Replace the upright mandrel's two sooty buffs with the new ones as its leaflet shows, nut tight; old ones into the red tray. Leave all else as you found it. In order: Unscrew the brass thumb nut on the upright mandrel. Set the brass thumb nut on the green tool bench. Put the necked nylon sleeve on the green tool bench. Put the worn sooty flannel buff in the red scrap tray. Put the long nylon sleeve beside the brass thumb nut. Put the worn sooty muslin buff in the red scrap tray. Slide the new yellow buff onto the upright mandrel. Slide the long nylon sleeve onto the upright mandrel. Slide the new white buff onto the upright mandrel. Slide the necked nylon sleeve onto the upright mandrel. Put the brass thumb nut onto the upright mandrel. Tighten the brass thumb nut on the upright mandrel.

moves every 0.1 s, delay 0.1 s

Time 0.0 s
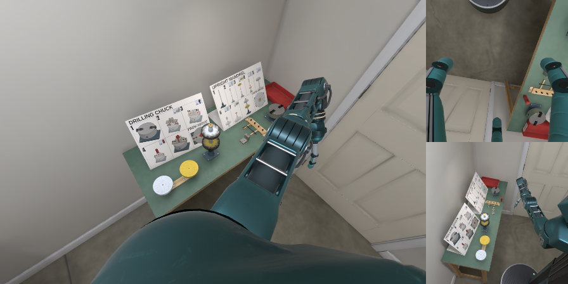C554 R586649350500600500470500595148t500416653i573542653m427542653e544585313 E482555

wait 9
R499500501500499500500
R493499505500495501500t500506500i495497500m505497500
R486498511500490502500t500512500i490494500m510494500
R481497515499487503500t500511500i490494500m510494500
R478497517499485503500t500509500i491495500m509495500
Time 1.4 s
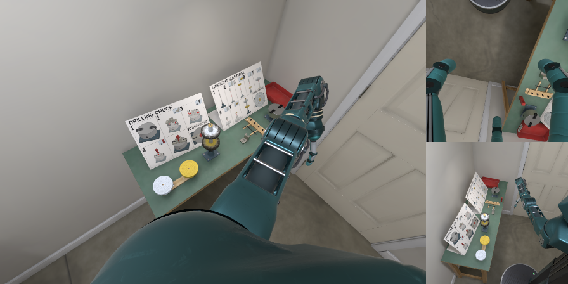C554 R582648353498600500461499592134t500425653i565537653m435537653e540585315 E482555

R475496518499484504500t500506500i491495500m509495500
R472496519499482504500t500505500i491495500m509495500
R471494519499481504500t500505500i491495500m509495500
R469494519499481503500t500507500i491495500m509495500
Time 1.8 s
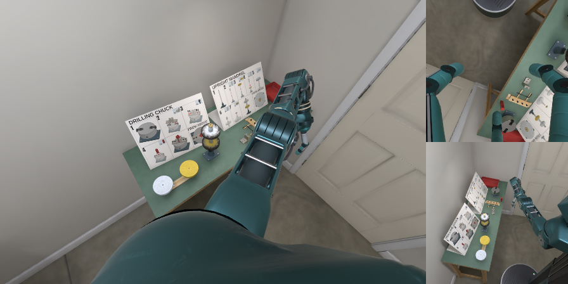C554 R573647360493600497443498582114t500433653i555532653m445532653e536585317 E482555

R468493519500481503500t500508500i490494500m510494500
R466493519500481503500t500508500i490494500m510494500
R464492519500482502500t500508500i490494498m510494498
R462490519500481502500t500508500i490494493m510494493
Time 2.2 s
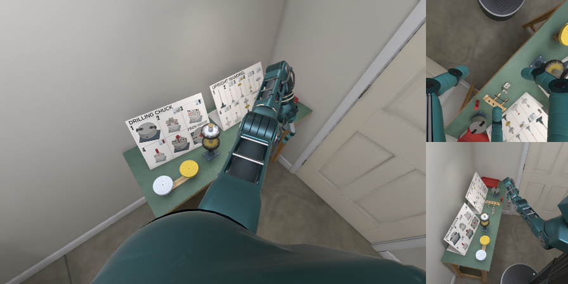C554 R558644368490599494421496561087t500443653i542525653m458525653e525588322 E482555

R460489519501481502500t500508500i490494488m510494488
R459489518502481501500t500510498i489494486m511494486
R458488517502481501500t500512492i490495490m510495490
R458488516502481500500t500512488i492495495m508495495
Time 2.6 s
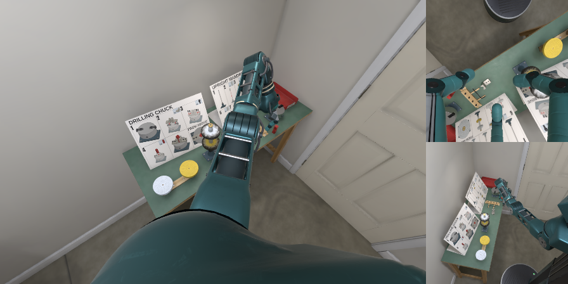C554 R542639376490599493407494537057t500455652i528516639m472516639e514591324 E482555

R458487515503481500500t500512487i497499499m503499499
R459488513503482500500t500511491i497499500m503499500
R460487513503482500500t500508495
R461487512503481499500t500503501i496498498m504498498
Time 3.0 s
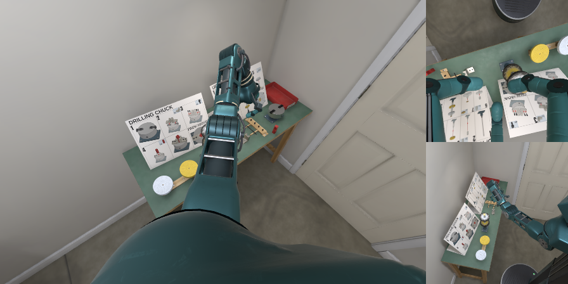C554 R524634382492600494401493510038t500471637i523513637m477513637e504593324 E482555

R462487511504481498500t500505499i485491491m515491491
R464488510504482498500t500498499i500500501m500500501
R466489509503483498500t500502498i503502502m497502502
R469489508502484498500t500501500i508504504m492504504
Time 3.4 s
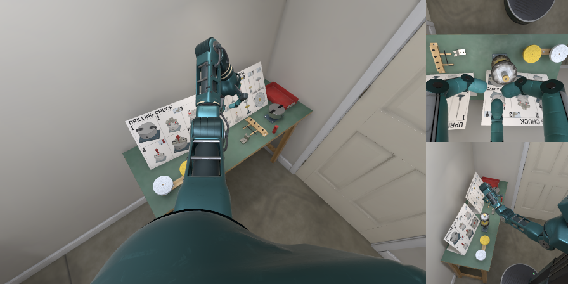C554 R509629387497600497401496483026t500473636i516509634m484509634e494594324 E482555

R474490506502486498500
R478491505502488498500
R487495503502493499500
R495498501
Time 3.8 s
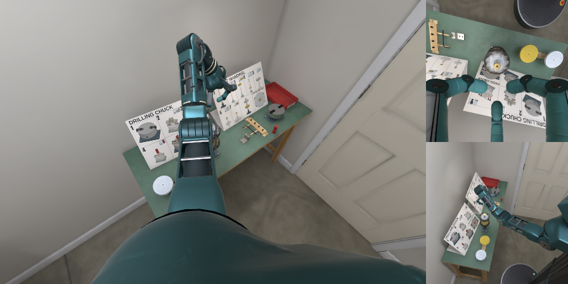C554 R499625390500600499407500464033t500475636i522512636m478512636e488594324 E482555

hold
hold
hold
R499500500500499500500
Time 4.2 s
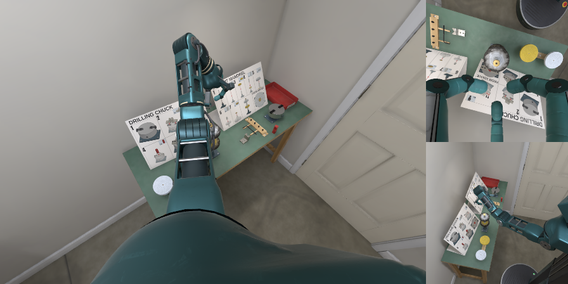C554 R498625390500600500407500464033t500475636i522512636m478513636e488595324 E482555

B500500499
R498500500 B500500497
B500500496
R498500500 B500500495
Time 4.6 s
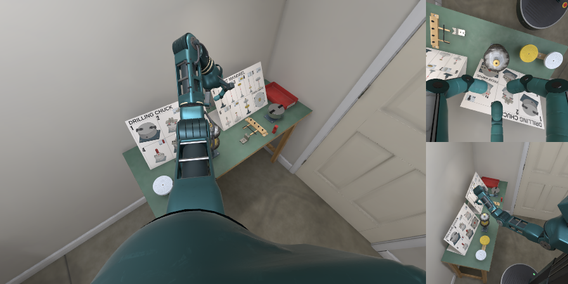C554 R498625390500600500407500463033t500475636i522513636m478513636e488595324 E482555

R497500499 B500500495
R495500499500499500500 B501500493
R494500499 B501500492
R493500500500499500500 B500500492
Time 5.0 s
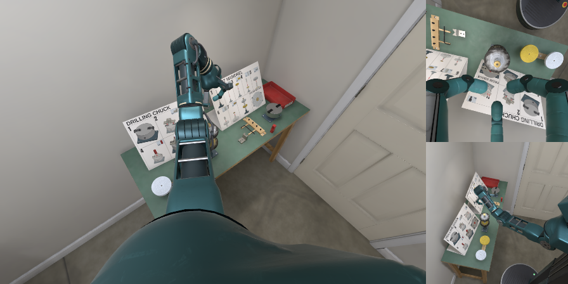C554 R496625390500600500407500462033t500475636i522513636m478513636e487595324 E482555

R492500499500499500500 B500500491
R491500498500498500500 B501500490
R490500498500498500500 B501500489
R489500499500498500500 B500500488
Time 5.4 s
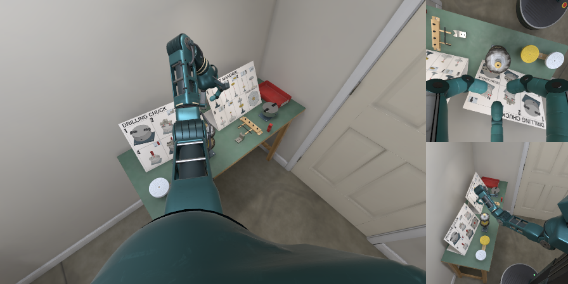C554 R493625389500600500408500460033t500475636i522513636m478513636e485595323 E482555

R488500499500498500500 B500500487
R487500498500498500500 B501500486
R486500498500497500500 B501500486
R485500498500497500500 B501500485
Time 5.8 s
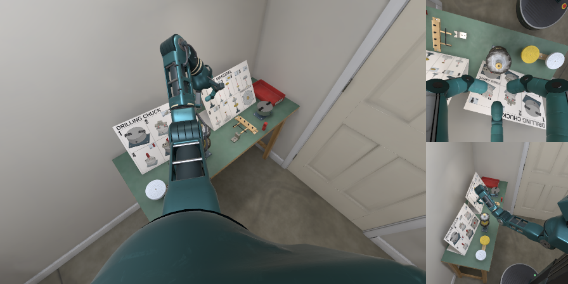C554 R487625389500600500409500458033t500475636i522513636m478513636e482596323 E482555

R484500498500497500500 B501500484
R483500497500497500500 B501500483
R482500496500497500500 B501500482
R482500496500497500500 B501500482
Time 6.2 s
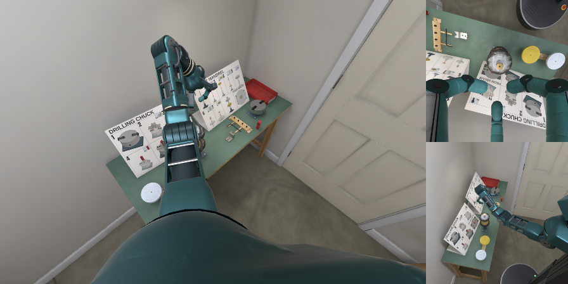C554 R481625387500600500411500454033t500475636i522513636m478513636e479596321 E482555

R481500496500496500500 B501500481
R480500495500496500500 B501500481
R479500495500496500500 B501500480
R478500495499496501500 B501500479
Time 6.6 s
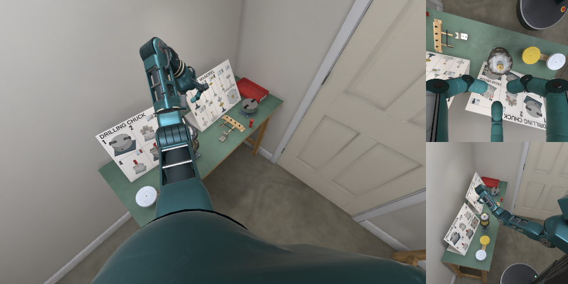C554 R473625386500600501414501449033t500475636i522513636m478513636e474597320 E482555

R478500494499496501500 B501500478
R478499493500496500500 B501500478
R477500493500496500500 B501500477
R476500493500496500500 B501500477
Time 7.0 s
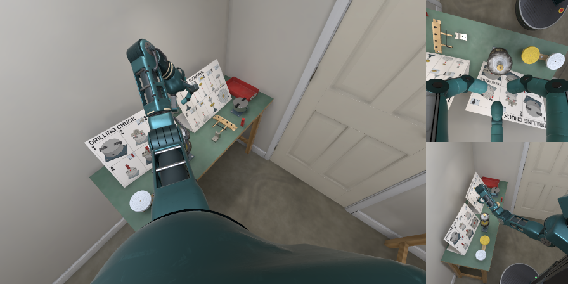C554 R463625383500600500417500444033t500475636i522513636m478513636e469597318 E482555

R475500492500496500500 B501500476
R475500491500495500500 B501500476
R475500490500495500500 B501500476
R475500490500495500500 B501500476
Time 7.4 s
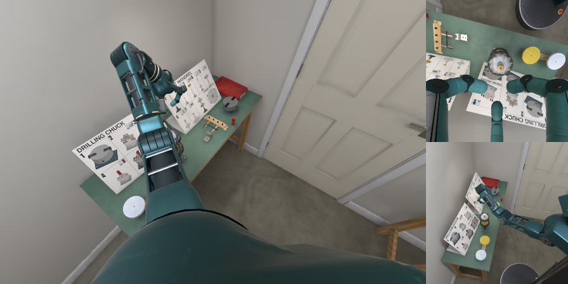C554 R453625380500600500421500439033t500475636i522513636m478513636e464597316 E482555

R474500489500495500500 B502500475
R474500489500495500500 B502500474
R474500489500495500500 B501500474
R475500488500495500500 B501500474
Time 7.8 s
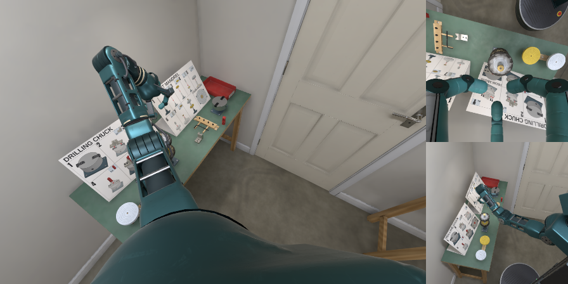C554 R442625375500600500426500433033t500475636i522513636m478513636e458598313 E482555

R474499486500495501500 B501500474
R474499485500495501500 B501500474
R474500486500495500500 B501500474
R474501485500495500500 B502500473
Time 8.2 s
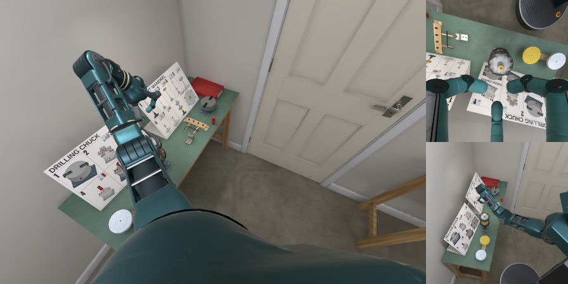C554 R431625370500600500431500428033t500475636i522513636m478513636e452598309 E482555

R474500485500494500500 B502500473
R475500485499494500500 B501500473
R475500484500495500500 B501500474
R475500482500495500500 B501500474
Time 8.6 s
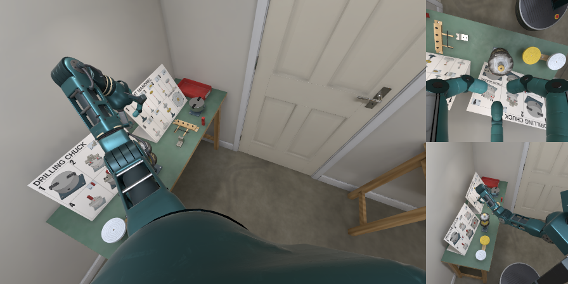C554 R421625363500600500437500423033t500475636i522513636m478513636e447598305 E482555

R475500481500495500500 B502500474
R476500482500495500500 B501500474
R476500483500495500500 B501500474
R477500482500494501500 B501500474
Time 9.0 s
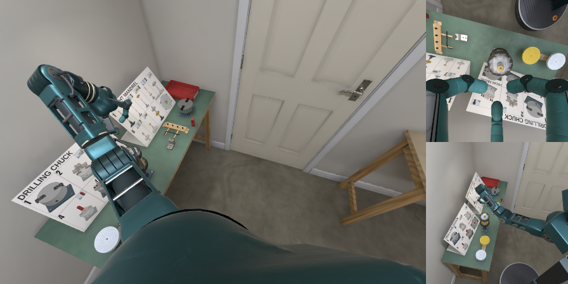C554 R410625356500600500442501418033t500475636i522513636m478513636e441597300 E482555

R478499481500494501500 B502500474
R478500480500495500500 B502500475
R478500480499495500500 B501500475
R478500480499495500500 B501500475
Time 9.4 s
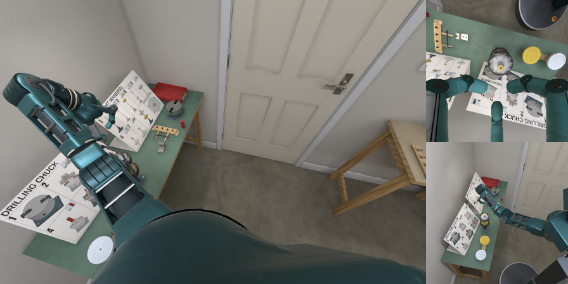C554 R401625348500600500449500414033t500475636i522513636m478513636e437597295 E482555

R480499481500495500500 B501500476
R480499480500495500500 B501500477
R481500480500495500500 B501500477
R482500480500495500500 B501500477
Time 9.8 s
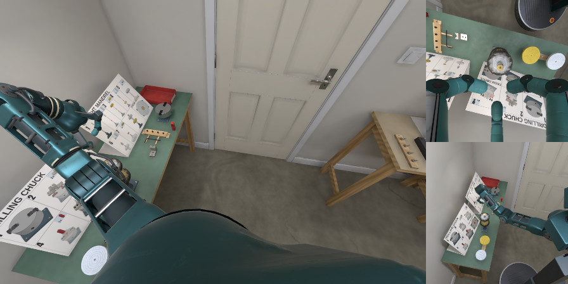C554 R392625340500600500456500410033t500475636i522513636m478513636e432596290 E482555

R483500480500495500500 B501500477
R483500481500496500500 B501500478
R483500481500496500500 B502500479
R484500480500495501500 B501500480
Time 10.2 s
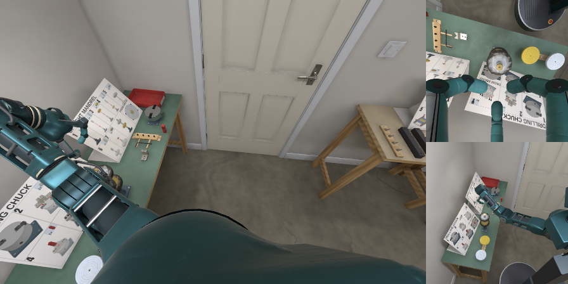C554 R385625332500600500461500408033t500475636i522513636m478513636e429596285 E482555

R485500481500495501500 B501500480
R486500481500496500500 B501500481
R487499481500496500500 B501500481
R488500482499496500500 B501500482
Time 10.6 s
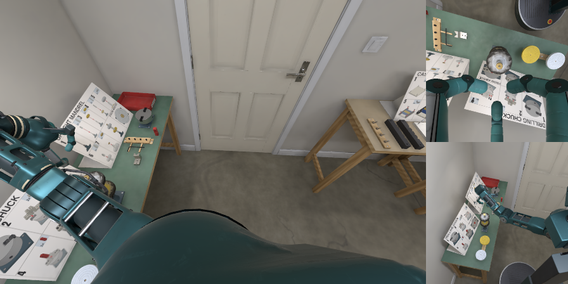C554 R378625324500600501468500405033t500475636i522513636m478513636e426596280 E482555

R488501483499496500500 B501500483
R488500483500497500500 B501500484
R489500484500497500500 B501500485
R490499484500497500500 B501500485
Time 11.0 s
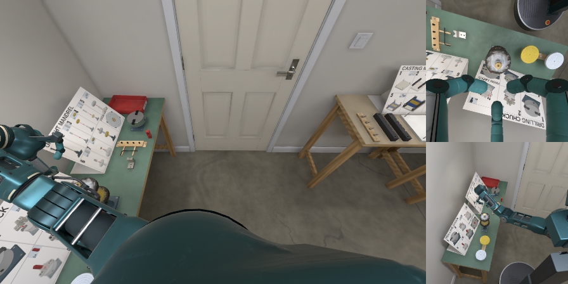C554 R373625316500600500472500404033t500475636i522513636m478513636e424595276 E482555

R491500485500496500500 B500500486
R492500486500497500500 B500500487
R492500486500497500500 B501500488
R492499487500497500500 B501500489
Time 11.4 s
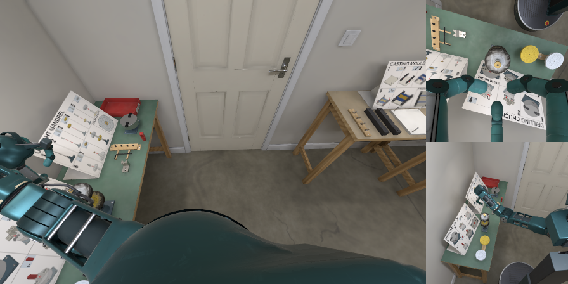C554 R370625310500600500477500403033t500475636i522513636m478513636e422594272 E482555

R493500489 B501500490
R494500489500498500500 B500500491
R495500489500498500500 B500500491
R495500490500498500500 B500500492
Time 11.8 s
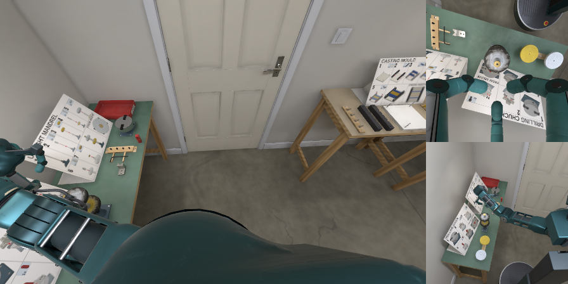C554 R367625306500600500480500402033t500475636i522513636m478513636e421593269 E482555

R496500491500498500500 B501500493
R496500492 B500500495
R496500493500499501500 B500500496
R497500494500499500500 B500500496
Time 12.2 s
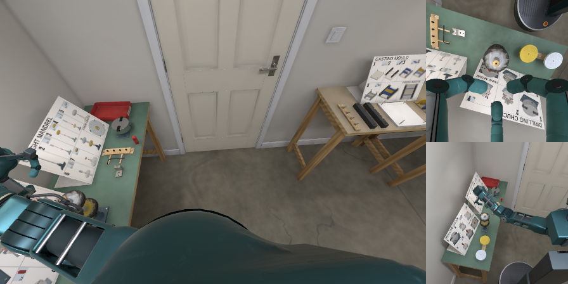C554 R365625302500600500483500401033t500475636i522513636m478513636e420593267 E482555

R498500495500499500500
R499499497500499500500 B500500498
R499500497
R499500497500499500500
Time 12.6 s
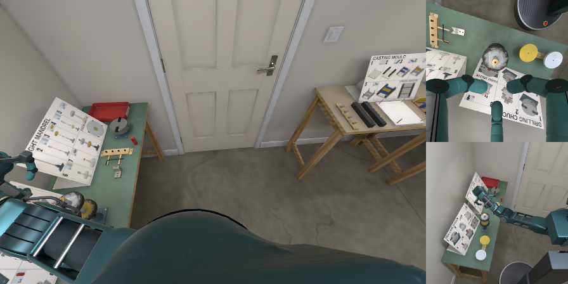C554 R364625300500600500484500401033t500475636i522513636m478513636e420593266 E482555

R499500498
R499500499
hold
hold
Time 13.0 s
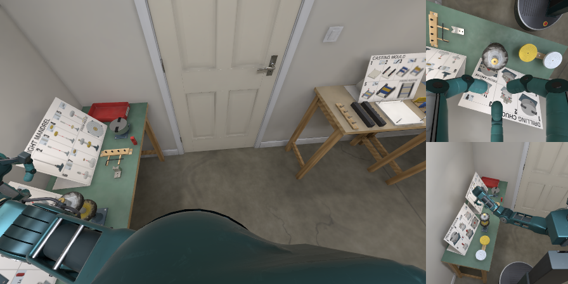C554 R363625299500600500485500401033t500475636i522513636m478513636e419593266 E482555

hold
R500502500
R500508500e500508500
R500516500e500517500
R501523500e500523500
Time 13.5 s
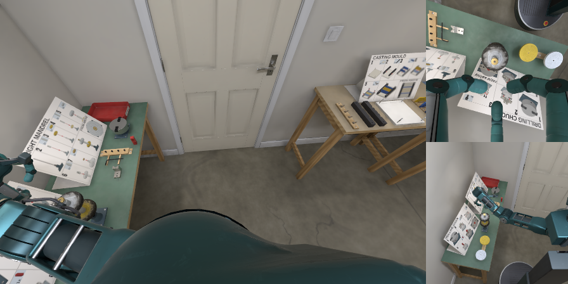C554 R363625299500600500485500401033t500475636i522513636m478513636e419593266 E482555

R500527500e501524500
R500525500e501523500
R500522500e500522500
R500521500e500522500
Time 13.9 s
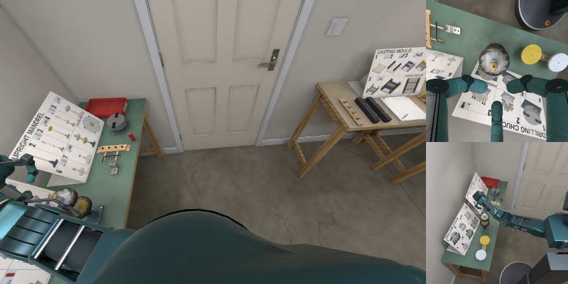C554 R363626299500600500485500401033t500475636i522513636m478513636e420594265 E482555

R500522500e500522500
R500521500e500521500
R500516500e499519500
R501508500e499512501
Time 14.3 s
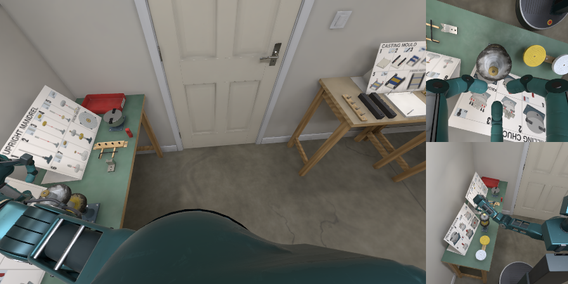C554 R363626299500600500485500401033t500475636i522513636m478513636e420594265 E482555

hold
hold
R500501500
hold
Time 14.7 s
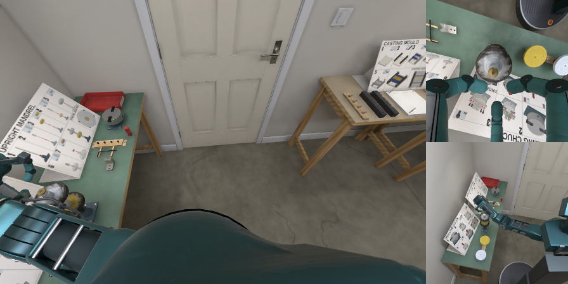C554 R363625299500600500485500401033t500475636i522513636m478513636e419593266 E482555

hold
E510500
E534499
E567498
E601496
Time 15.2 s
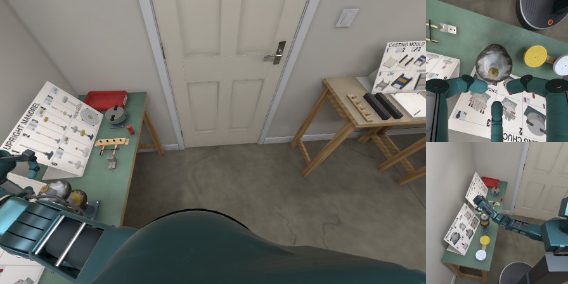C554 R368625308500600500478500402033t500475636i522513636m478513636e422593271 E486554

E628495
E645495
E649495
E639495
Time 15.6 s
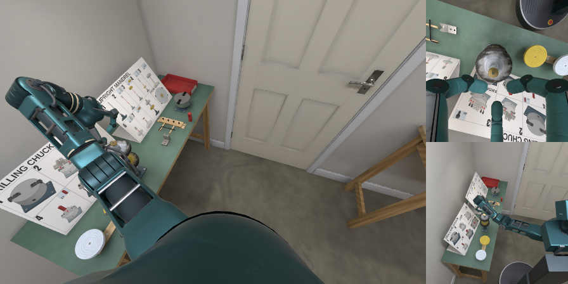C553 R413625357500600500438500421033t500475636i522513636m478513636e446593301 E512554

E616496
E583497
hold
hold
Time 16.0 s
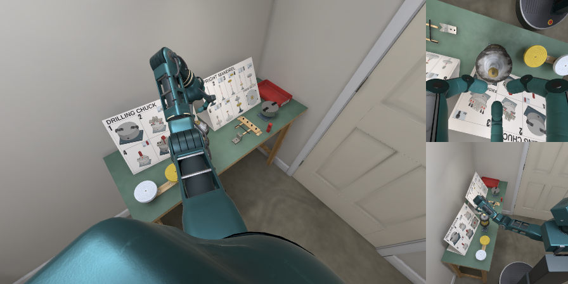C552 R492626384500600500406500466033t500475636i522513636m478513636e490594319 E544552

hold
hold
hold
hold
hold
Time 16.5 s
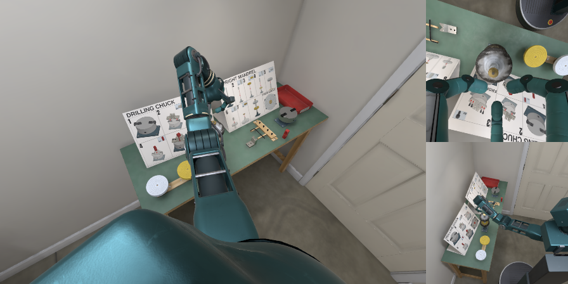C552 R499626384500600500405500470033t500475636i522513636m478513636e494594319 E546552

R502505500500505500500i499500500m501500500
R503511500500511500500
R504516500500515500500
R504517501500516500500
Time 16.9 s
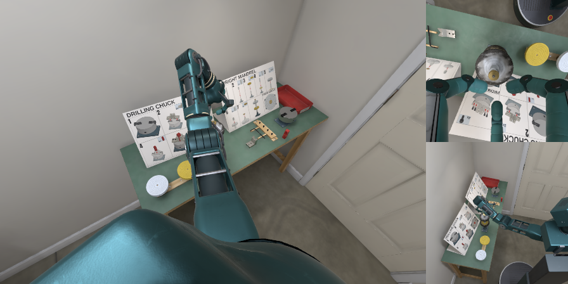C552 R500630384500600500402500482033t500475636i521512636m479512636e494593320 E546552

R505516501500516500500
R504515500500515500500
R502515500500513500500
R501514500500511500500
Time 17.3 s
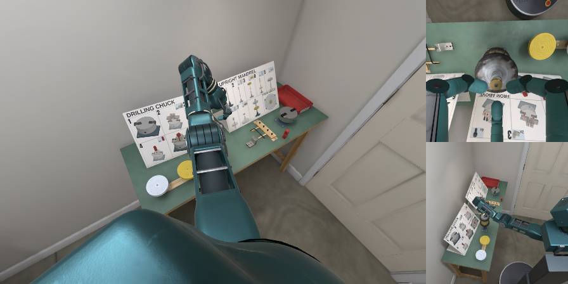C552 R502637385500600500400500504033t500475636i521512636m479512636e495589321 E546552

R501513500500509500500
R501512500500507500500
R500507500501505500500
hold
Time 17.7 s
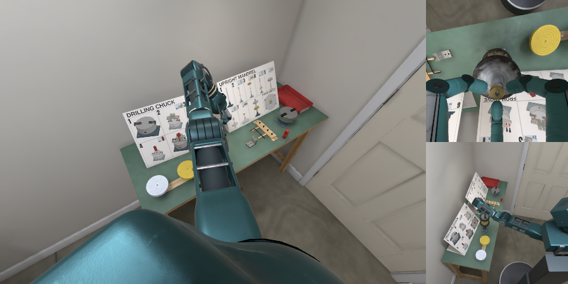C552 R502641385500600500401500515032t500475636i521512636m479512636e495586322 E546552

R500500500500500500500
Rt500503500i498499500m502499500
Rt500508500i493496500m507496500
Rt500502499i497498499m503498499
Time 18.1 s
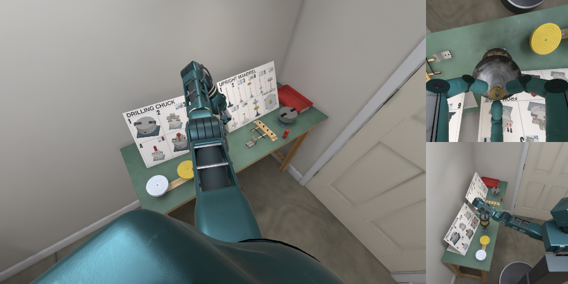C552 R502641385500600500401500515027t500479636i519511636m481511636e495586322 E546552

Rt500510494i487492491m513492491
Rt500502500i497498500m500500501
Rt500499502i502501502m498501502
Rt500506497i489494493m511493493
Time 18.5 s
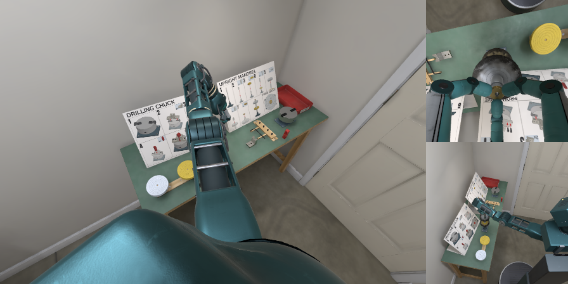C552 R502641385500600500401500515020t500482636i515509636m484509636e495586322 E546552

Rt500508494i487492490m515492489
Rt500509494i487492491m515492490
Ri486492491
Ri485492490m516491489
Rt500510494i485491489m516491488
Ri484491488m517490487
R500501500500498500500
